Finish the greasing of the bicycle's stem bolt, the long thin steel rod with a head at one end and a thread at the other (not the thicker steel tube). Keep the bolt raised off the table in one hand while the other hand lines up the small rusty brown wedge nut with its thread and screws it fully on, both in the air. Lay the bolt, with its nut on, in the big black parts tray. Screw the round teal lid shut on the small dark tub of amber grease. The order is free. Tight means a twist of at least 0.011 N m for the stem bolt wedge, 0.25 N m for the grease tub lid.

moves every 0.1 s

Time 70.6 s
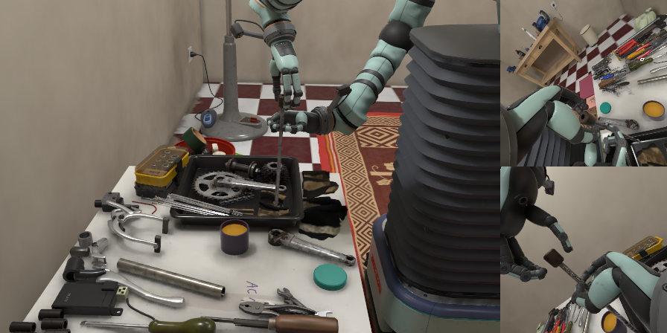C527 R516590466456500410410500544000t516529591i516544592m505538553e596560546 L518574467500600500455500589038t513486604i518436605m503436605e532505427

L502500500500447500500
L502500500500447500500
L501501500501447500500
L501501500501448500500
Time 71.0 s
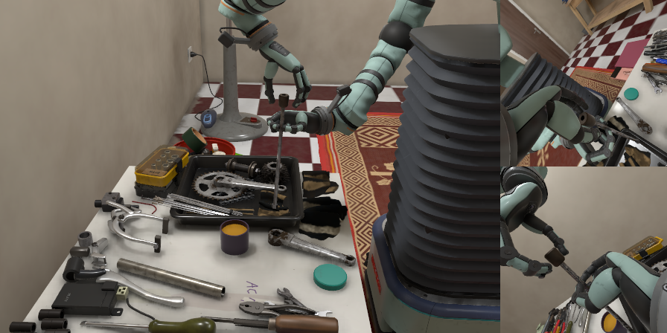C527 R516590466456500410410500544000t516529591i516544592m505538553e596560546 L518574468500600499404500528038t513486604i518436605m503436605e532505420

L502500500500447500500
L501500500500447500500
L501501500501447500500
L501501500501447501500
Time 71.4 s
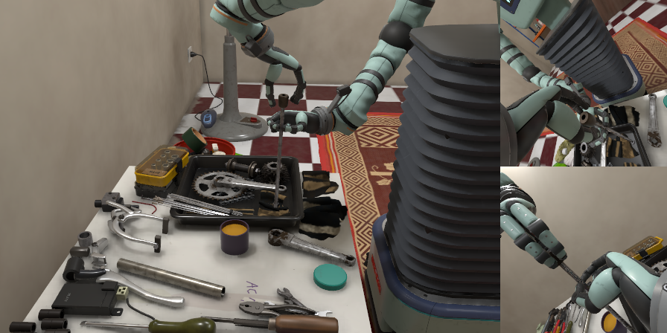C527 R516590466456500410410500544000t516529591i516544592m505538553e596560546 L518574468500600499413500450038t513486604i518436605m503436605e534507403

L501501500501447501500e513497456
L501500500501447501500
L501500500501448501500
L501501500501452501500
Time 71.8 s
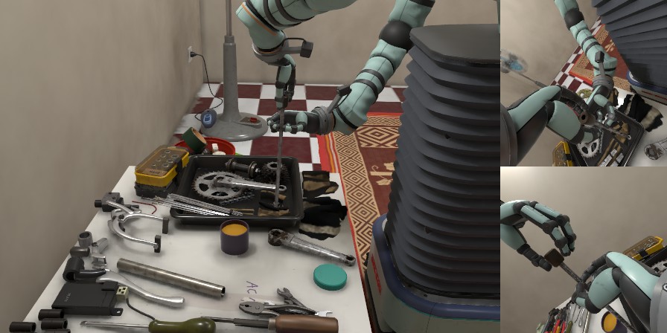C527 R516590466456500410410500544000t516529591i516544592m505538553e596560546 L518574468500600498477498403038t513486604i518436605m503436605e540503387

Rt500509495i501492494 L501500500501456501500
L503500501501458500500e511510485
L503500502501457501500e520536485
L500500500500453502500
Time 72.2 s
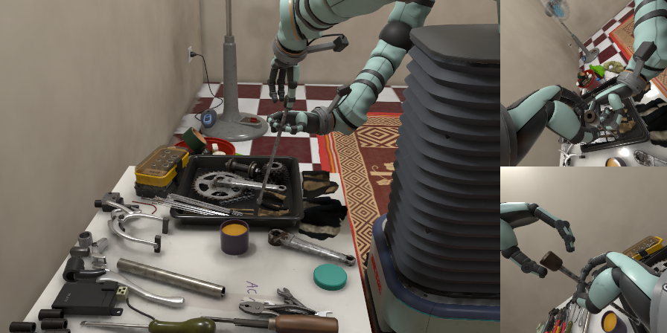C527 R516590466456500410410500544000t514530590i519544591m505538553e596560546 L518574468502600499542498409038t513486604i518436605m503436605e545507380

L499499500500449502500
L499500501500447503500
Rt504509496i499492495 L499500501500446503500
L500499500499446502500
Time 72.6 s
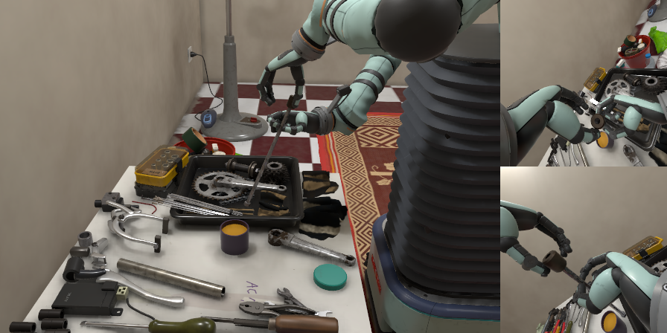C527 R516590466456500410410500544000t514530590i518544591m505538553e596560546 L518574468502600500594498467038t512486604i518436605m503436605e550524386

L500499499499447502500
L500499500498449502500e514540547
L500500500498453502500
L500498503499458503500e550555565
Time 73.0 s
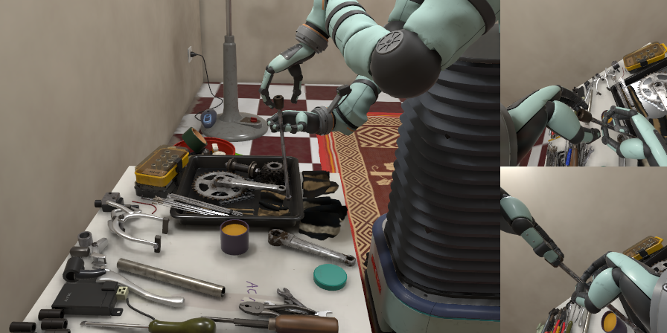C527 R516590466456500410410500544000t516530590i516544592m505538553e596560546 L517574468501600501591498542038t513486604i518436605m503436605e556541405

L500498501499461502500e575555584
L502502496498461501500
L504503496497473500500
L503502498497489501500
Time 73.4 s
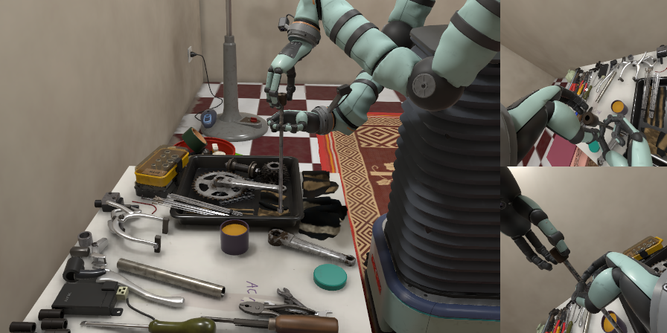C527 R516590467456500410410500544000t516530590i516544592m505538553e596560546 L517574468501600502558498581038t513486604i518436605m503436605e580556437

hold
hold
L500501500t500499500i500501500
L499501500t500495500i500505500m500504500
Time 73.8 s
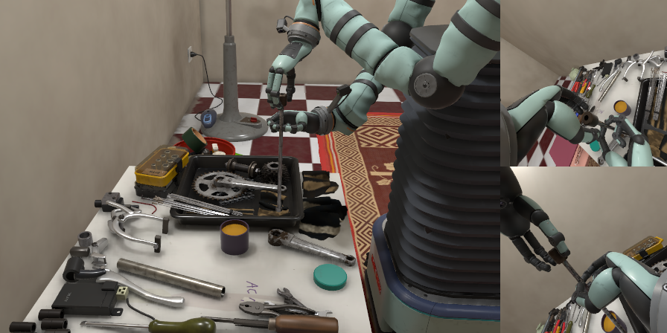C527 R516590466456500410410500544000t516530590i516544592m505538553e596560546 L517574468500600500556500583038t513486604i518436605m503436605e580556438

L499501500
L499502500t500495500i500504500m500504500
Lt500495500i500504500m500504500
Lt500496500i500504500m500504500
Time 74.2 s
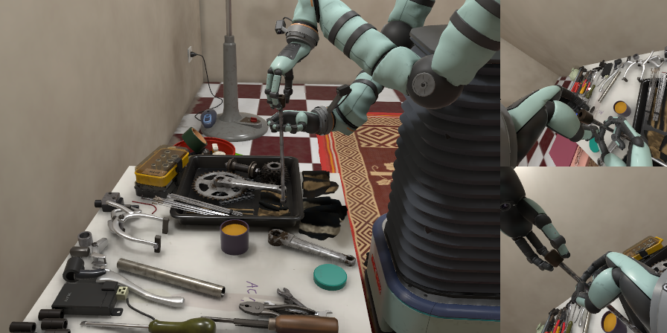C527 R516590466456500410410500544000t516530590i516544592m505538553e596560546 L517575468500600500556500583028t513481605i518441605m503440605e580556437

Lt500496500i500504500m500504500
Lt500501500i500504500m500504500
Rt500509496 Lt500501500i500504500m500504500
L501500500500503500500i500504500m500504500
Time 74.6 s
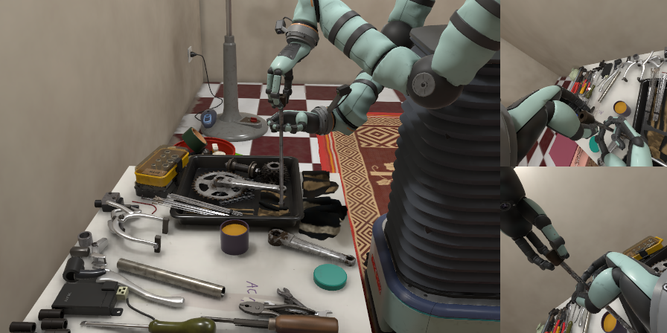C527 R516590466456500410410500544000t516530590i516544592m505538553e596560546 L517575468500600500556500583021t513479605i518446605m503445605e580556437

L501500500500516500500i500505500m500504500e493502480
L500501500500530500500i500505500m500504500
L499501501501543500500i500505500m500504500
L500500501500551499500i500505500m500505500
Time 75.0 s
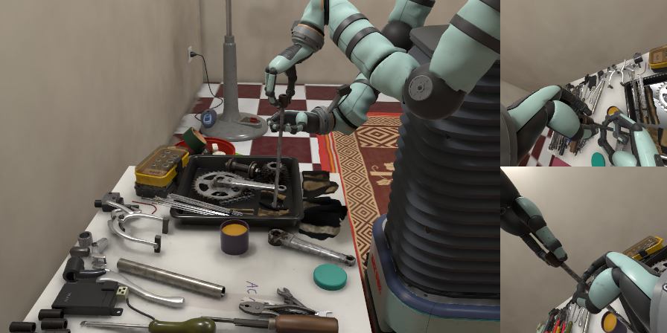C527 R516590466456500410410500544000t515530590i516544592m505538553e596560546 L516574468499600500585501553017t513480605i518452605m503450605e572554419

L502501500500553499500i500505500m500505500
L503501499501553498500i500505500m500503500
L502500499501554498500t500491498i499503498m500501499
L502500500501555498500t501484496i499505496m501502498
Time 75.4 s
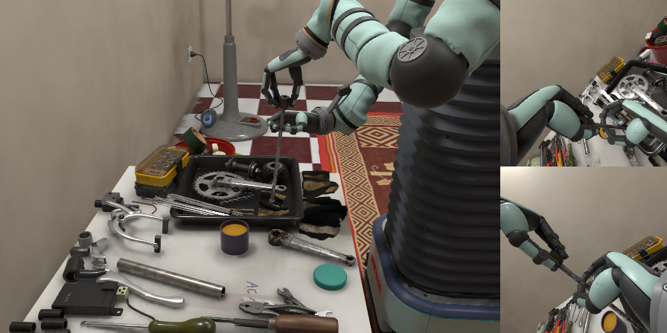C527 R516590466456500410410500544000t514530590i516544592m505538553e596560546 L517575469500600499597500475014t513481605i518456606m503453605e558537391

L502500500501554499500t501479494i499508495m501504497
L502500500501554499500t501482495
L501500500501554498500i499510496m500507497
L500499499501553498500
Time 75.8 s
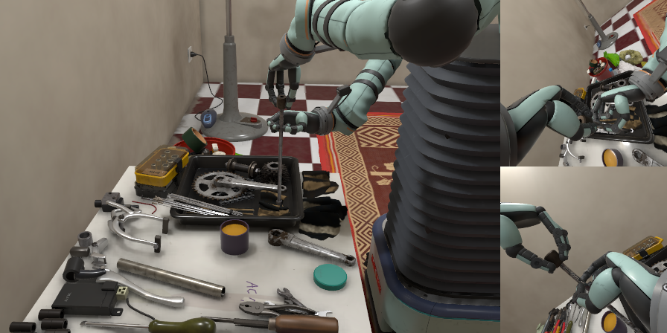C527 R516590466456500410410500544000t515530590i516544592m505538553e596560546 L518575469500600498547498412011t513477604i518456605m503451605e551520380

L499499498501553499500
L500499499502553499500
L501499501502553499500
L501499501501554499500
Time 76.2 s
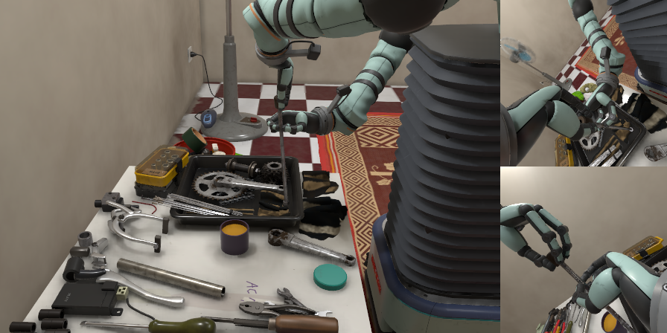C527 R516590466456500410410500544000t515530590i516544592m505538553e596560546 L518575468500600499469499405011t513477604i517456605m503451605e544514387

L501499500500554499500
L501499500500554499500
L501499500500554500500
L500499500500554500500
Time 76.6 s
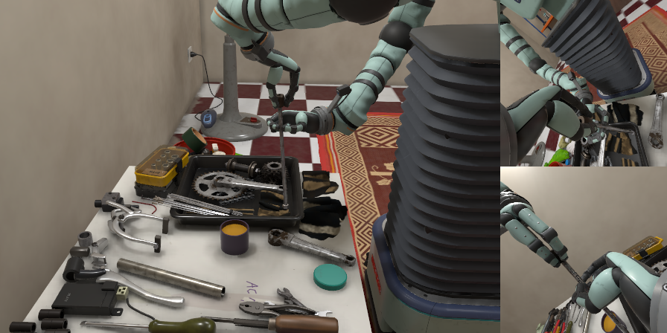C527 R516590466456500410410500544000t515530590i516544592m505538553e596560546 L518575468500600500410500457011t513477604i517456605m503451605e537514404

L500500500499554500500
L500500501499554500500
L500499501499554500500
L500499500499554500500e497490528
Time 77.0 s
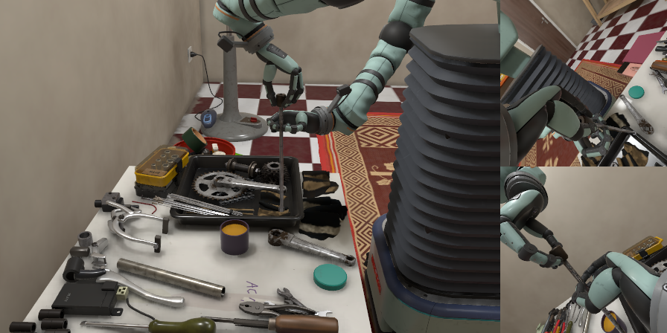C527 R516590466456500410410500544000t515530590i516544592m505538553e596560546 L517575467501600500407500536011t513477604i517456605m503451605e534511421

L500500500500554501500
L500500500500554501500e499494512
L500499501499554500500e498492507
L500499501499552500500e498492501
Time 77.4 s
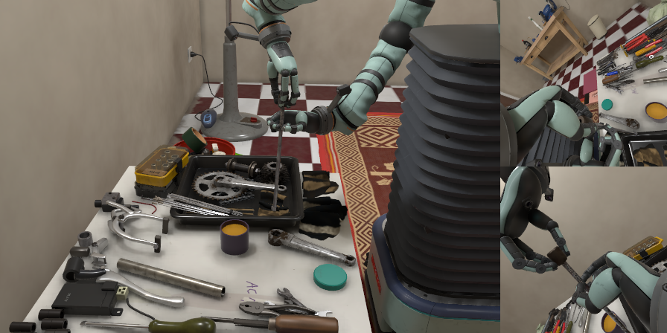C527 R516590466456500410410500544000t515530590i516544592m505538553e596560546 L517575467500600500463500593011t513477604i517456605m503451605e533508426

L500500501500546500500
L500499500500538500500e499498492
L501500500500522500500
Lt500484496i500508497
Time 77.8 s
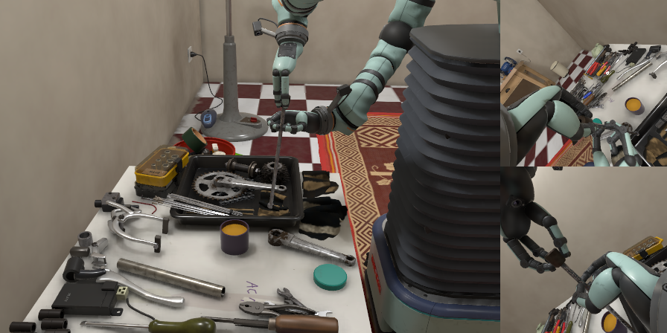C527 R516590466456500410410500544000t515530590i516544592m505538553e596560546 L517575468500600500518500598011t513477604i517456605m503451605e533508424

Lt500487497i500507498
Lt500490498i500505498
Lt500492498i500504498m501505498
Lt500497499i500501499m500502499
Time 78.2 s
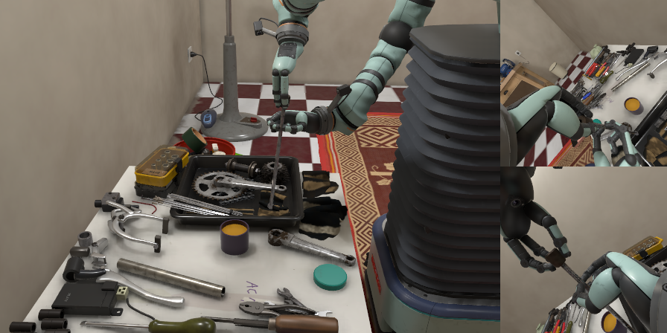C527 R516590466456500410410500544000t515530590i516544592m505538553e596560546 L517575468500600500518500598012t513477605i518456605m503451606e533508423

Lt500500499i500499500m500499500
Lt500501500i499499500m500499500
Lt500501500i499498500m500498500
Lt500502500i500497500m500498500
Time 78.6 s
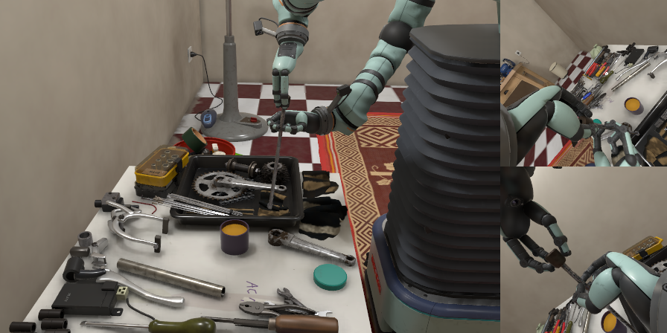C527 R516590466456500410410500544000t514530590i516544592m505538553e596560546 L517575468500600500518500598015t512479604i517454605m503449606e533508423

Lt500505500i500492500m500493499
Lt500509500i500484500m500488499
Li500485500m500488499
Lt500504500i500489500
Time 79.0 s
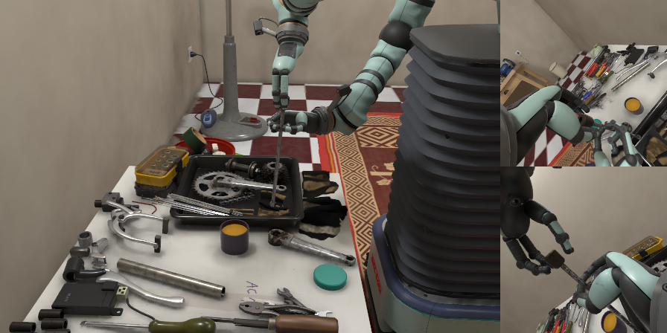C527 R516590466456500410410500544000t514530590i516544592m505538553e596560546 L517574468500600500518500598034t512486604i517440605m503438605e533508423

Lt501500500m501497500
Lt500499500
hold
hold
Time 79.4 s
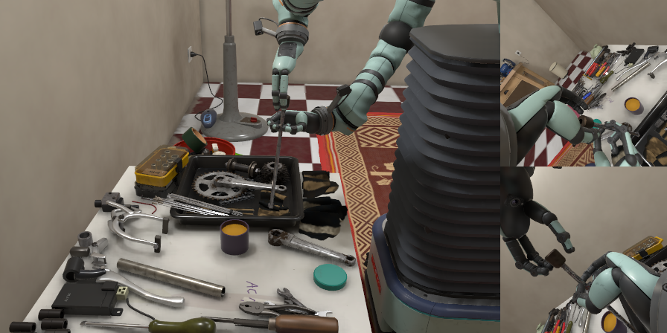C527 R516590466456500410410500544000t514530590i516544592m505538553e596560546 L517574468500600500518500598039t513487604i517436605m504435605e533508423

L501500500500498500500
L501500500500484500500
L501501499500469500500
L501501499500458500500
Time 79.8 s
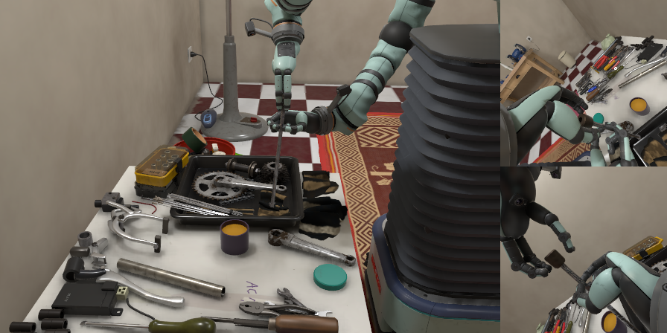C527 R516590466456500410410500544000t514530590i516544592m505538553e596560546 L517575467500600500493500600039t512486604i517436605m504435605e532506426

L502500500500450500500
L502500500500447500500
L501500500500447500500
L502500500500447500500
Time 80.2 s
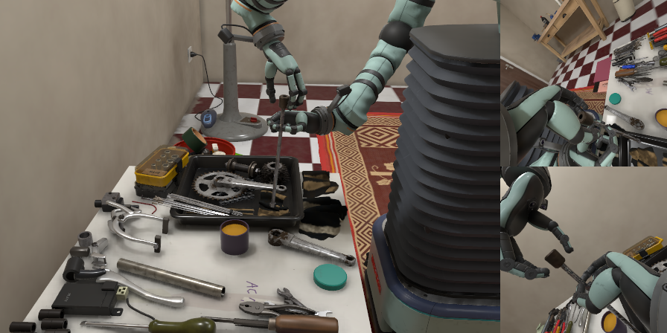C527 R516590466456500410410500544000t514530590i516544592m505538553e596560546 L517575468500600500424500566039t512486604i517436605m504435605e531503427

L502500500500448500500
L501500499500447500500
L501501499500447500500e501500463
L501501500501447500500
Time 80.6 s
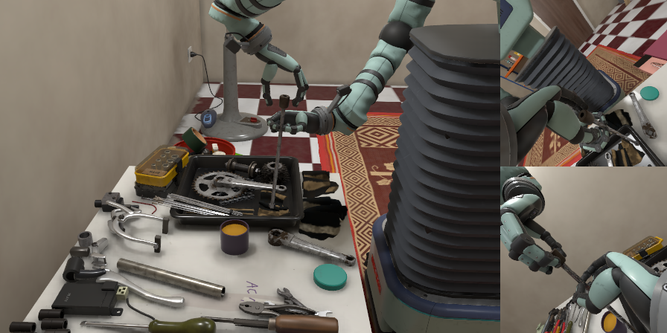C527 R516590466456500410410500544000t514530590i516544592m505538553e596560546 L518574468500600499400500490039t512486604i517436605m504435605e532503415

L501501500501447501500
Rt503508497i502491494 L501500500501447501500e509496455
L501500500501447500500
L501501500501447500500
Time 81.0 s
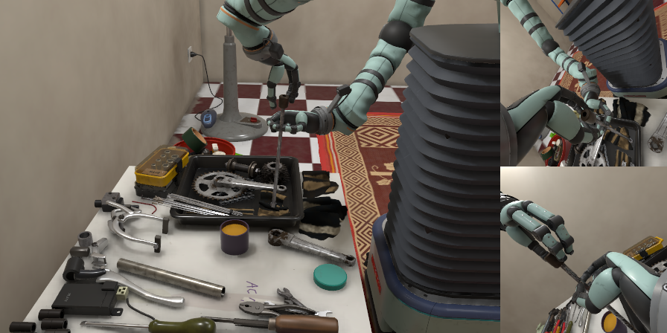C527 R516590466456500410410500544000t515529590i516544592m505538553e596560546 L517574468500600499439499421039t512486604i517436605m504435605e536502396

L501501500501449501500e507483471
L501500501501459501500
L502500501501469501500
L502501500501474501500e494469506
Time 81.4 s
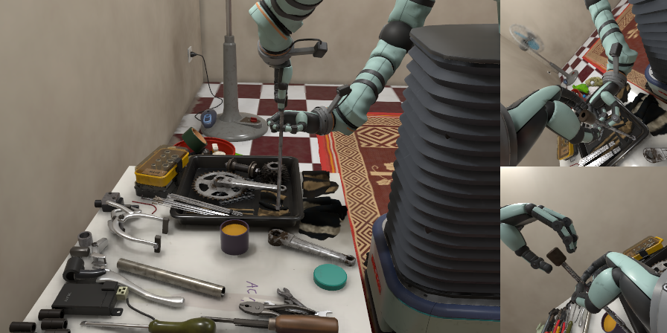C527 R516590466456500410410500544000t516529591i516544591m505538553e596560546 L517575468500600499499499400039t512486604i517436605m504435605e537493388

L503500500501475500500e496480504
L504500502500471499500e509518485
L502500502500465500500e519548474
L498500499500460501500
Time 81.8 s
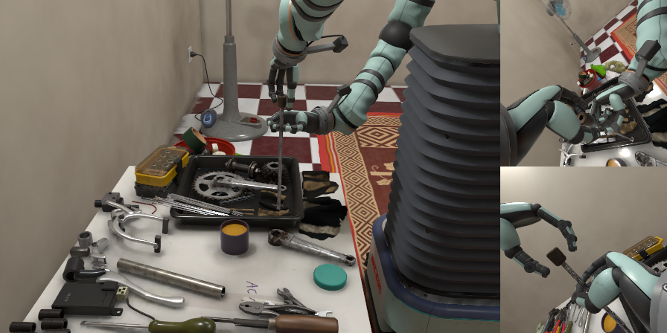C527 R516590466456500410410500544000t516529591i516544591m505538553e596560546 L518575469502600499542499409039t512486604i517436605m504435605e540498384

L498501499500454502500
Rt501509496 L498500500499448502500
L498500500499446502500
L499500499499446502500
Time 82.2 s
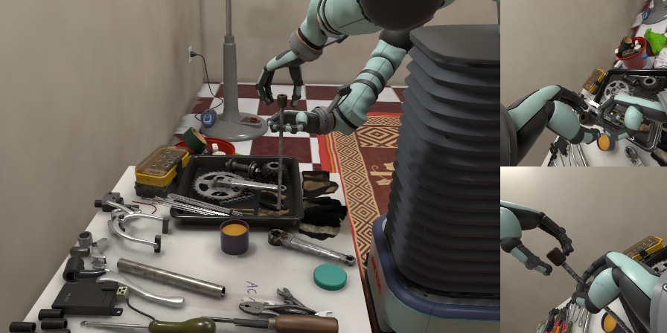C527 R516590466456500410410500544000t516529591i516544591m505538553e596561546 L517575469501600500593499462039t512486604i517436605m504435605e544515387

L500500499499446501500e502534537
L501501499499449501500
L501501500498462501500
L501501500498473501500e503515525
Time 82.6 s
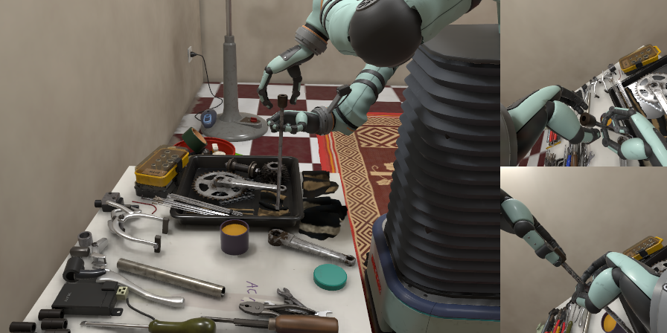C527 R516590466456500410410500544000t515529591i516544591m505538553e596560546 L516574468501600501594499533039t512486604i517436605m504435605e546528401

L501500500498478501500
L501499505500480501500e534546529
L500499505501479501500e582582554
L501502495499475500500e590568569
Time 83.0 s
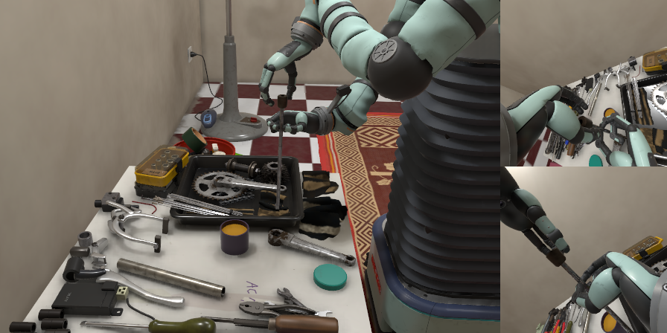C527 R516590466456500410410500544000t515529591i516544591m505538553e596560546 L515573470499600503579499561039t512486604i517436605m504435605e562548417

L504505491497473499500e562529563
L503505496497478500500e534507547
R500501500 L502503499498488501500
hold
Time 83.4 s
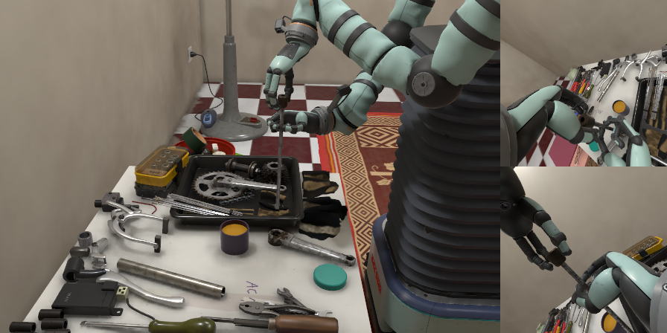C527 R516590466456500410410500544000t515529591i516544591m505538553e596560546 L516574468501600500556499583039t512486604i517436605m504435605e580556438

hold
L502501500t500499500
Lt500495500i500504500m500504500
L502501500
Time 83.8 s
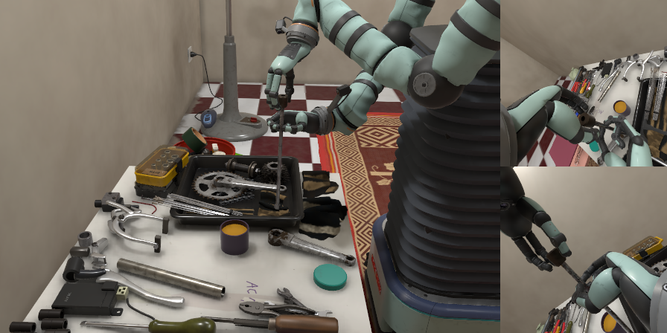C527 R516590467456500410410500544000t515529591i516544591m505538553e596560546 L517575468500600500556500583037t512485604i517436605m504436605e580556438

L502502500t500495500i500504500m500504500
Lt500496500i500504500m500504500
Lt500496500i500504500m500504500
L501500500t500496500i500504500m500504500
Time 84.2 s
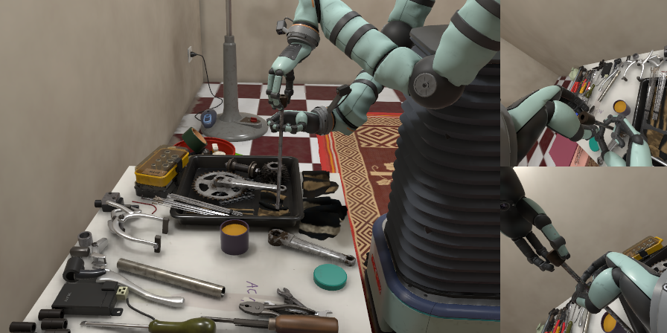C527 R516590467456500410410500544000t515529591i516544591m505538553e596560546 L517575468500600500556500583026t513480605i517442605m504441605e580556438

Lt500496500i500504500m500504500
Lt500496500i500504500m500504500
L501501500500503500500t500496500i500504500m500504500
L501501500500516500500t500496500i500504500m500504500
